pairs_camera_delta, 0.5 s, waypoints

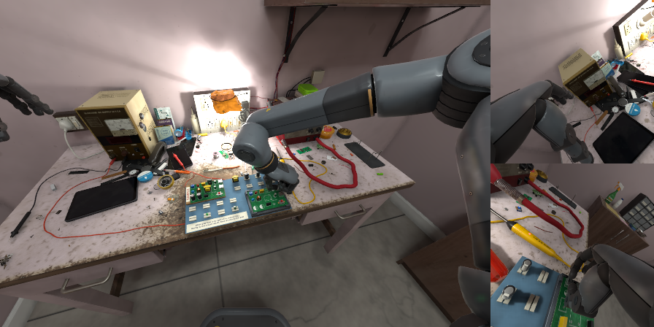R 110 83 532, -2 73 68, 100 -2 6, 1, tips 17 33 107, 25 57 109, 6 45 64, -13 42 57. L -500 -96 368, 0 73 68, 21 66 -72, 96, tips 17 13 122, 29 -106 123, 6 -107 125, -18 -107 121. Base. Head 0 43. Camera 465, 0 -73 -68

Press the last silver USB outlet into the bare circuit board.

R: position x=+0 y=+4 z=+3 rotation rx=+0.0 ry=+0.4 rz=+0.3 grip=-1 thumb thumb_x=+1 thumb_y=+7 thumb_z=-3 index index_x=+0 index_y=-7 index_z=-4 middle middle_x=+0 middle_y=+0 middle_z=+1 ring ring_x=+0 ring_y=+0 ring_z=+0 | L: position x=+0 y=+0 z=+0 | base forward=+0 left=+0 turn_left=+0.0
